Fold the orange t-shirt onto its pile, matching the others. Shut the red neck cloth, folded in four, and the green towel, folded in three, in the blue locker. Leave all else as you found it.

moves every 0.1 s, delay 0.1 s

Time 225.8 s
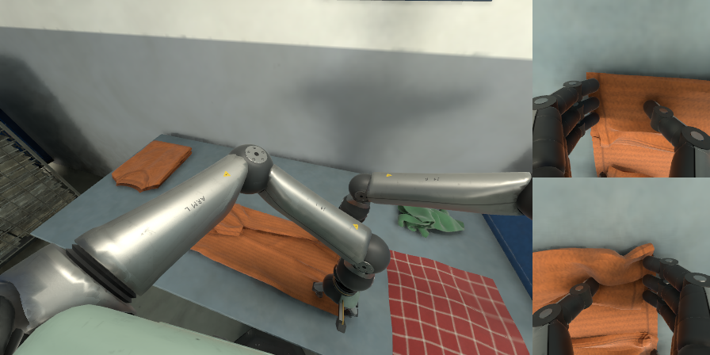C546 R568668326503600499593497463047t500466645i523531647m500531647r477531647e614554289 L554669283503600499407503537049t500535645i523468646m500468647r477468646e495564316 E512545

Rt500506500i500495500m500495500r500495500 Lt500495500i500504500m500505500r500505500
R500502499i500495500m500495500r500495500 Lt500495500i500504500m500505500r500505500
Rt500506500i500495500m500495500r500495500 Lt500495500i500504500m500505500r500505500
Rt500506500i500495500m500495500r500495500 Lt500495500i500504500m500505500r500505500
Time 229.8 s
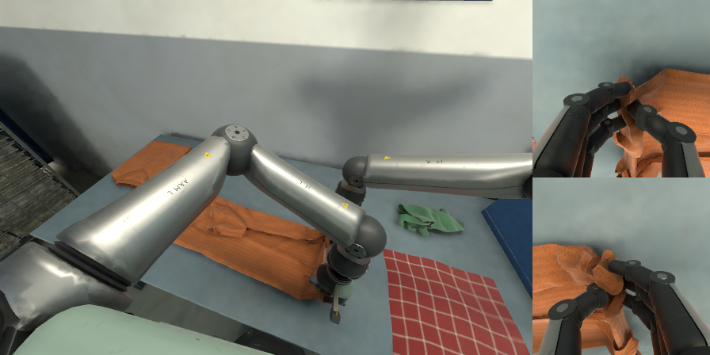C546 R562655328504600499593496463003t500486644i523495643m500507647r477501645e610546291 L548656286503600499407503537004t500515644i523502644m500494647r477503644e488556320 E512545

R497497500 L496497500
R494494501 L492494501
R490491503 L488491503
R487488504 L484488505
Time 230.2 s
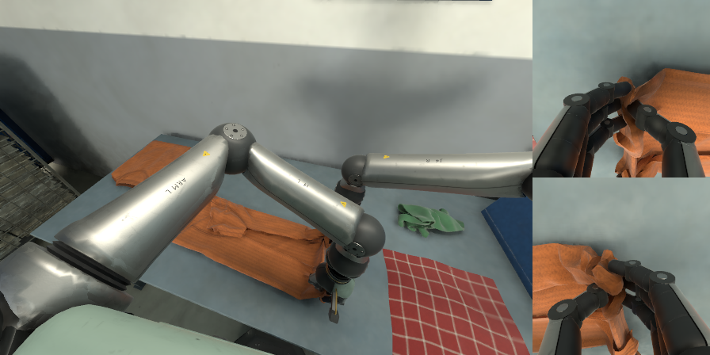C546 R561654328504600499593496463003t500486644i523495643m500507647r477501645e609545292 L546655286503600499407503537004t500515644i523502644m500494647r477503644e485554321 E512545

R484485505500500501500 L481485507e481486509
R483484506 L479483507e480483508
R482484506 L479483506500500500500e481480506
R481483506 L479483506e480475505
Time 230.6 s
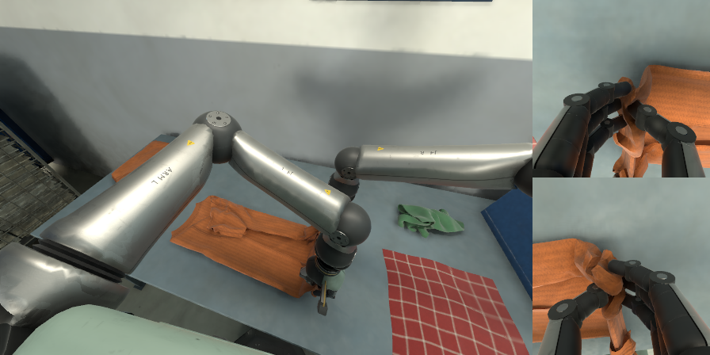C546 R554648331503600498593497463003t500486644i523495643m500507647r477501645e605542294 L538648289503600499407504537004t500515644i523502644m500494647r477503644e477548325 E512545

R481483506 L479482507e479477504
R481483506 L479483507
R481482507 L480482507
R481481507 L480482507
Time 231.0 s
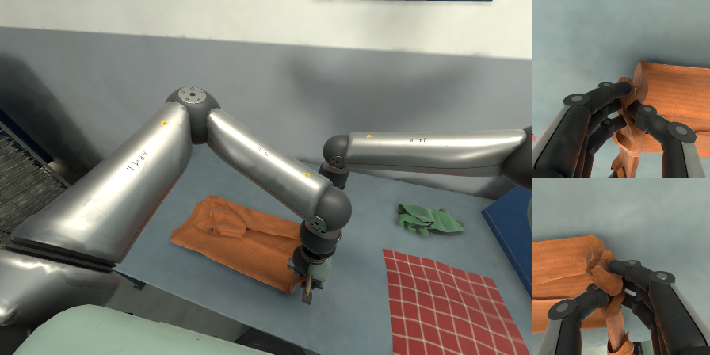C546 R545640335503600499593497464003t500486644i523495643m500507647r477501645e598538296 L528640293504600499407504536004t500515644i523502644m500494647r477503644e467539326 E512545

R481482506e480484505 L481482506
R481481506e478480504 L481482507
R481480507e479483503 L480481506
R480481507 L480482506500500500500
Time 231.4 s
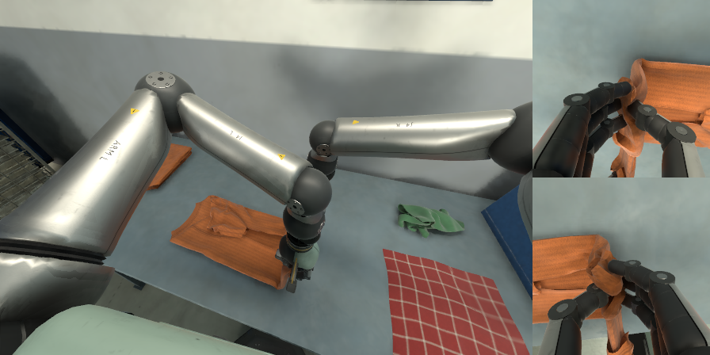C546 R538633337503600499593496463003t500486644i523495643m500507647r477501645e590531298 L521633296504600498407504536004t500515644i523502644m500494647r477503644e457534327 E512545

R480482507 L480482507e475480496
R480483507e478488503 L480483507e477473493
R480483507e476484501 L480484506e476479493
R479483507e476488501 L480485506
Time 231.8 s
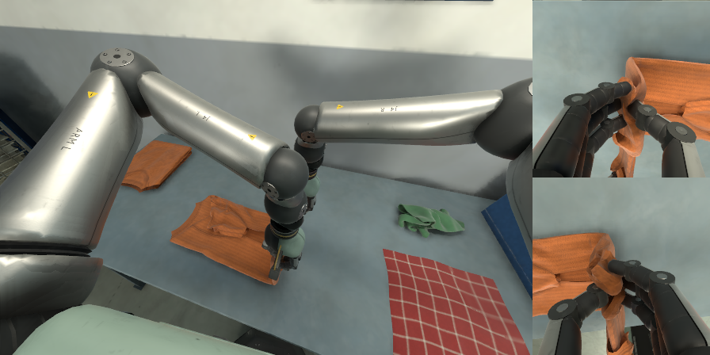C546 R528624341503600498593496463003t500486644i523495643m500507647r477501645e581525299 L512625300504600499407504536004t500515644i523502644m500494647r477503644e445524325 E512545

R479485507e477494502 L479486507
R479486508e477496502 L478486508
R478486508 L478486508
R478486507 L478487507
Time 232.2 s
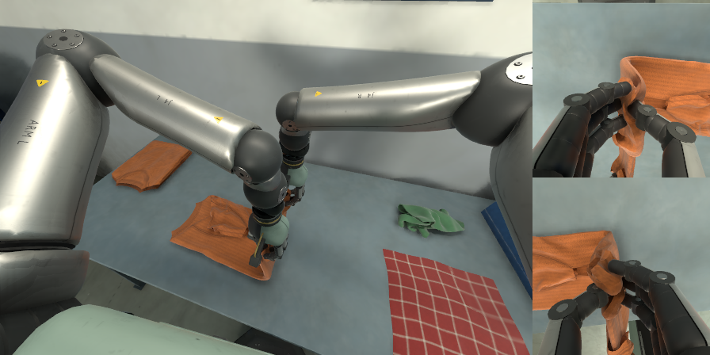C546 R519618345503600498593496463003t500486644i523495643m500507647r477501645e571523299 L502619303504600498407505536004t500515644i523502644m500494647r477503644e433521322 E512545

R478487507 L478487508
R478488508e471496499 L478488507
R481490507e473492496 L481491506
R485491505e477495497 L484493505
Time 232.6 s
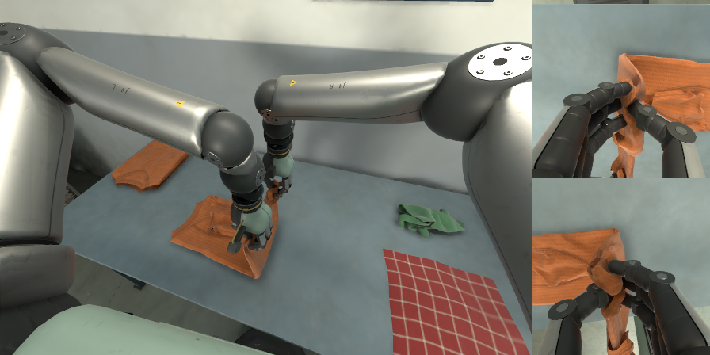C546 R510613349503600498593496463003t500486644i523495643m500507647r477501645e559520298 L493614307504600498407505536004t500515644i523502644m500494647r477503644e421520318 E512545

R491494503e486500499 L490494503
R495496502e491502500 L495496502
R498498500e495502500 L498498500
Re497501500 L500499499
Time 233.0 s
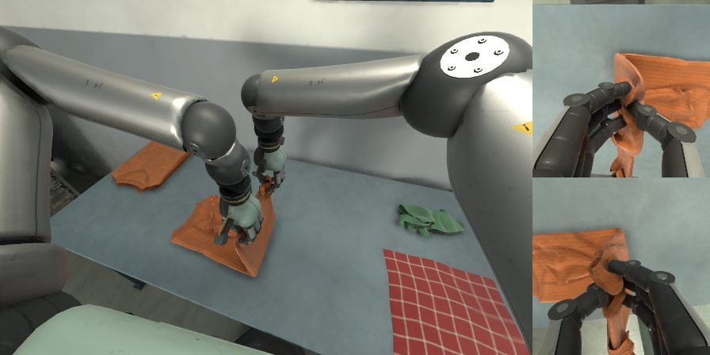C546 R507612350503600498593496463003t500486644i523495643m500507647r477501645e555520298 L490612308504600498407504536004t500515644i523502644m500494647r477503644e417520317 E512545

hold
hold
hold
hold
R503500499 L502499498
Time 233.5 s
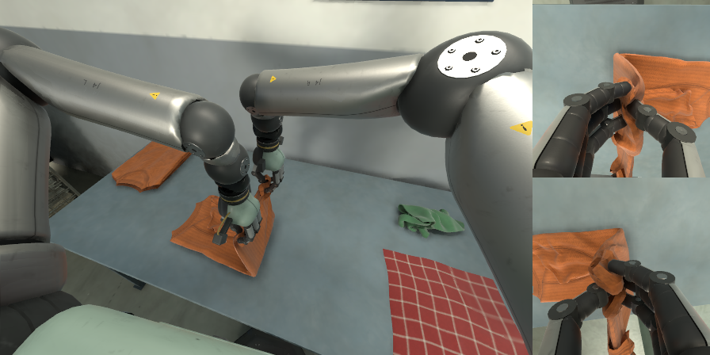C546 R506612350503600498593496463003t500486644i523495643m500507647r477501645e555519298 L489612308504600498407504536004t500515644i523502644m500494647r477503644e417520317 E512545

L503499498
R503499498
hold
hold
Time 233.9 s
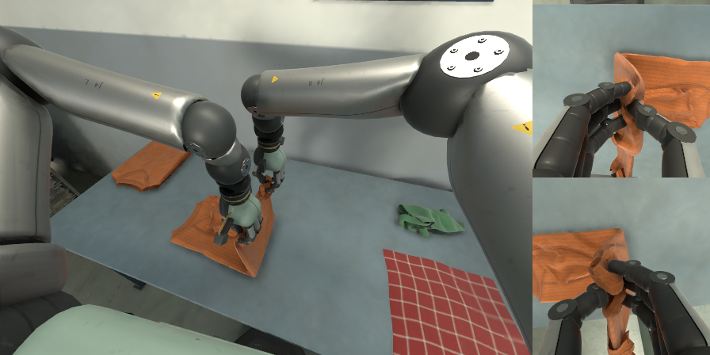C546 R507612350503600498593496463003t500486644i523495643m500507647r477501645e555519298 L490612308504600498407504536004t500515644i523502644m500494647r477503644e417519317 E512545

hold
hold
R502499498 L502500498 B500501500
R504499498 L504499497 B500502501
R506499497 L505499497 B501503501
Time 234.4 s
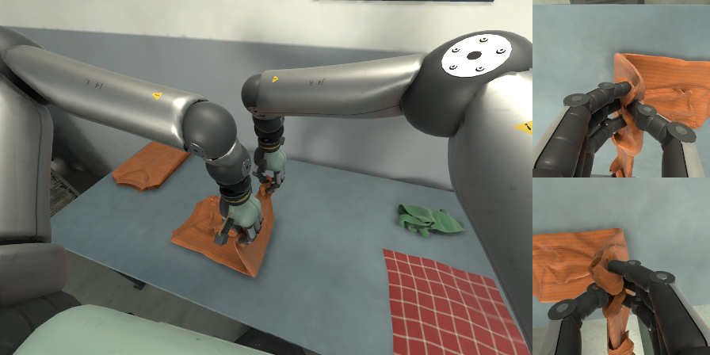C546 R507612350503600498593496463003t500486644i523495643m500507647r477501645e556519298 L490612308504600498407504536004t500515644i523502644m500494647r477503644e418519317 E512545

R506499496 L505499497501501500500 B501504502
R507499497 L507499496 B501505502
R509499496 L508499496 B502506503
R510499495500501500500 L509499495 B502507503
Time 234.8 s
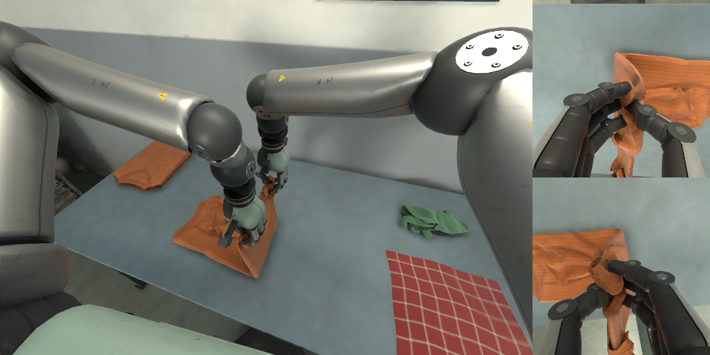C546 R511612349503600499593496463003t500486644i523495643m500507647r477501645e560519298 L494612307504600499407504537004t500515644i523502644m500494647r477503644e421519318 E512545

R511500495 L510500495500501500500 B502508503
R512499494500501500500 L511500495 B502509503
R513499494 L512499494 B502510504
R515499494500501500500 L512499494500501500500 B502511505
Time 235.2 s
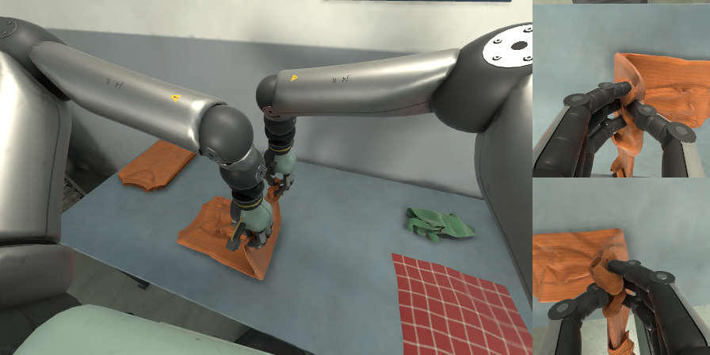C546 R515612347503600498593496462003t500486644i523495643m500507647r477501645e565518297 L498612305504600499408504538004t500515644i523502644m500494647r477503644e426518319 E512545

R516499493 L513499494e515496502 B503512505
R516499493500501500500 L514499493 B503512505
R517499493500502501500 L516499493500501500500 B503512505
R518499491 L517499492 B503513505
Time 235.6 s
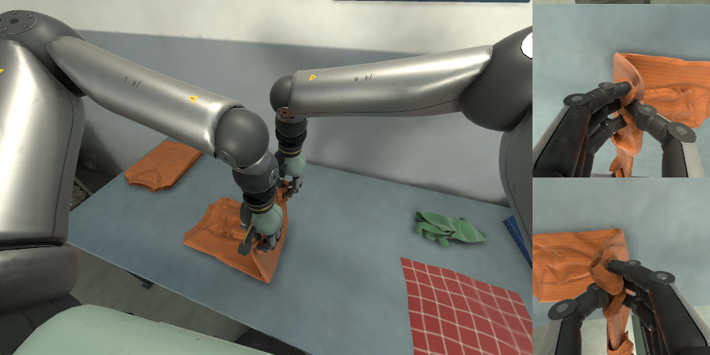C546 R522612344503600498592497461003t500486644i523495643m500507647r477501645e573517296 L504613303504600498408504540004t500515644i523502644m500494647r477503644e433517320 E512545

R518499491500501500500 L517499492500501500500 B504514506
R519499491 L516499492 B504514506
R519499492500502500500 L516500492500501500500 B504515506
R519499491 L518500491500502500500 B503516506
